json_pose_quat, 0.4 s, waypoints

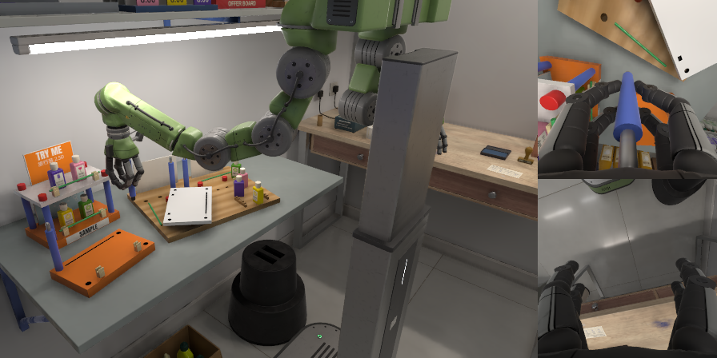R 10 -592 127, 0 0 -100, 97 -24 0, 126, tips 18 -74 147, 18 74 147, -18 74 147, -18 -74 147. L 540 420 151, 0 0 -100, -97 -24 0, 12, tips 19 14 146, 18 -14 146, -18 -5 143, -18 5 143. Base. Camera -438 958 677, 57 -70 -44, -77 -64 2
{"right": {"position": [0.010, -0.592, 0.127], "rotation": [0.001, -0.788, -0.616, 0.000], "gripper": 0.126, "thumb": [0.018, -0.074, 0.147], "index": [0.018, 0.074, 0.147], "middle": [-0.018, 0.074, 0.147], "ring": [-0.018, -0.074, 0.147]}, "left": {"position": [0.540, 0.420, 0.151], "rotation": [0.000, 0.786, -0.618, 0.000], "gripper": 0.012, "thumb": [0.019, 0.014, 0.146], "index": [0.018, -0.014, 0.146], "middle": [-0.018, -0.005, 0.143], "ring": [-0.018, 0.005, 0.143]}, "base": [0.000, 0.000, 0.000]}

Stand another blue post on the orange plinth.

{"right": {"position": [0.010, -0.591, 0.127]}, "left": {"position": [0.503, 0.501, 0.118], "rotation": [-0.001, 0.773, -0.634, 0.001], "gripper": 0.000, "thumb": [0.019, -0.003, 0.138], "index": [0.018, 0.012, 0.133], "middle": [-0.018, 0.011, 0.134], "ring": [-0.018, -0.011, 0.134]}}
